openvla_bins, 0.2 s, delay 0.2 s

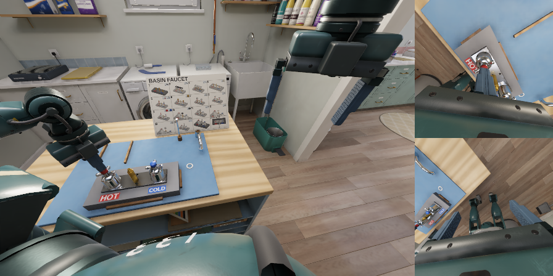R 180 -50 264, 0 75 66, 94 22 -25, 110. L -330 88 425, 0 75 66, 57 -54 62, 0. Base. Camera 493, 0 -76 -66

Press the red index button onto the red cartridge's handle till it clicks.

128 128 128 128 128 128 255 128 131 131 128 128 128 1 128 128 128
